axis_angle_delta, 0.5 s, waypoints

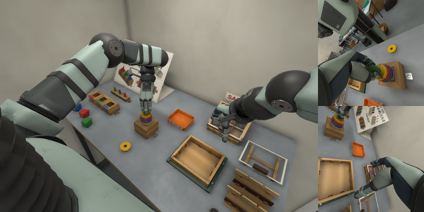R 481 -93 202, 0 -1 -100, 83 56 -1, 81, tips 13 -11 103, 20 89 104, 5 90 105, -8 34 56. L 481 217 143, -1 0 -100, 86 51 -1, 18, tips 13 -24 104, 17 -55 106, 3 -55 106, -10 -49 102. Base. Camera 81 -111 577, 65 42 -63, 54 -84 0

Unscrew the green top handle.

right position: 0.0 0.0 0.0; thumb: 0.0 0.0 0.0; index: 0.0 0.0 0.0; middle: 0.0 0.0 0.0; ring: 0.0 0.0 0.0
left position: 0.0 -0.1 -0.1; rotation: 0.02 0.04 -1.00 2.8; gripper: 2.2; thumb: 0.0 0.2 0.0; index: 0.0 -0.2 0.0; middle: 0.0 -0.1 0.0; ring: 0.0 -0.2 0.0
base: 0.0 -0.1 0.0
